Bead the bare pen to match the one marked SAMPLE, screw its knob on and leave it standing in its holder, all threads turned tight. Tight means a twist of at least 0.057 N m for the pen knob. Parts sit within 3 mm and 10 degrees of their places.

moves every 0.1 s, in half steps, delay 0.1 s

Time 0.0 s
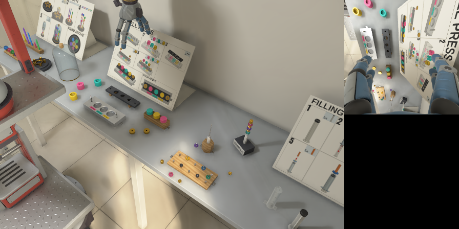C544 R458649519500600500562500578126t518426647i518574647m482574647r482426647e409525467

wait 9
R502500499
R505498494t500504500i500496500m500496500r500504500
R507496487500502500500t500507500i500493500m500493500r500507500
Rt500510500i500490500m500490500r500510500
Rt500510500i500490500m500490500r500510500
Rt500509500i500490500m500490500r500510500
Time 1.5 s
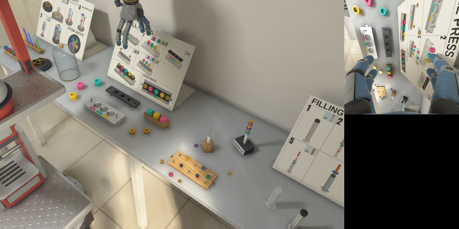C544 R459648518500600500563500578114t518435647i518565647m482565647r482435647e409525466

Rt500507500i500489500m500489500r500511500
Rt500505500i500489500m500489500r500511500
Rt500505500i500489500m500489500r500511500
Rt500506500i500489499m500489499r500511499
Rt500507500i500489494m500489494r500511494
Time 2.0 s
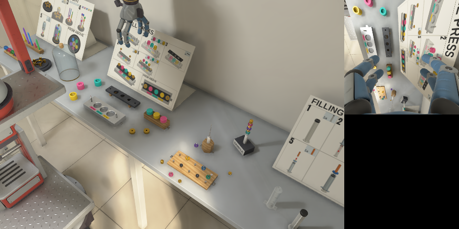C544 R459648518500600500563500578088t518445647i518549647m482549647r482451647e409525466

Rt500508500i500489490m500489490r500511490
Rt500509498i500489486m500489486r500511486
Rt500509494i500490488m500490488r500510488
Rt500509491i500490493m500490493r500510493
Rt500509488i500490497m500490497r500510497
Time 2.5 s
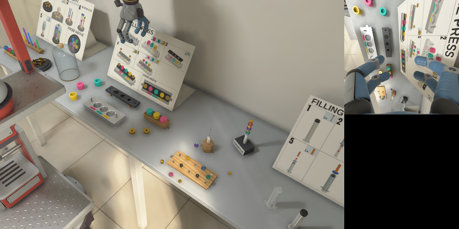C544 R459648518500600500563500578056t518459643i518531632m482531632r482469632e409525466

Rt500509489i500494500m500494500r500506500
Rt500510493i500495500m500495500r500505500
Rt500508496i500497500m500497500r500503500
Rt500507499
Rt500505500
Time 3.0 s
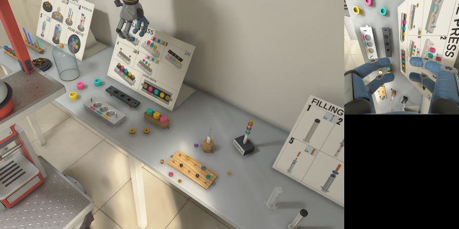C544 R459648518500600500563500578035t518472631i518523631m482523631r482477631e409525466

R502500499t500504500
R509500493t500501500
R519498483502502499500i500499500m500499500r500501500
R536494467502506499500t500501500i500500499m500500499r500500499
R552490452500510500500i500499500m500499500r500501500
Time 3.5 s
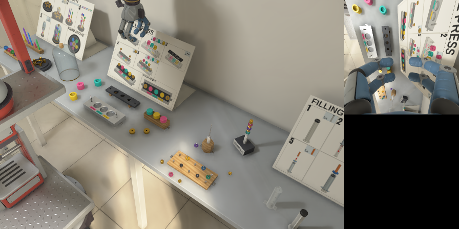C544 R461648516500600500563500578029t518477631i518522631m482522631r482478631e410525465

R566490439500510500500i500501500m500501500r500499500
R573488428500510500500i500500501m500500501r500500501
R578484422500512500500
R576482418500512500500
R572482414500512500500
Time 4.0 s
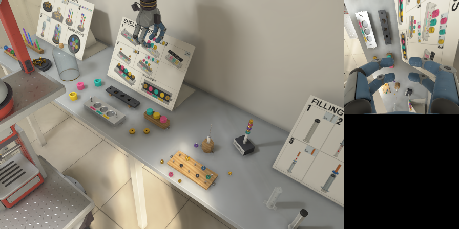C544 R479645499500600501570500571028t518478631i518522631m482522631r482478631e418524456

R569480413499512498500
R567478410499512498500
R564478410500512500500
R562478407500512500500
R558476405497512500500
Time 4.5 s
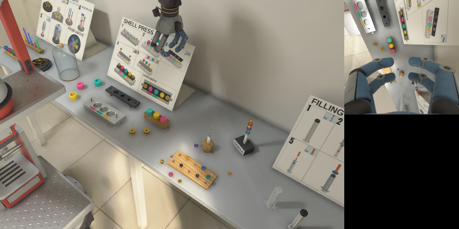C544 R497639476500600501578499563027t518478631i518521631m482521631r482479631e426525443

R552474404497512500500
R549474404500512500500
R547474400500512500500
R543474399499512498500
R539472397499512498500
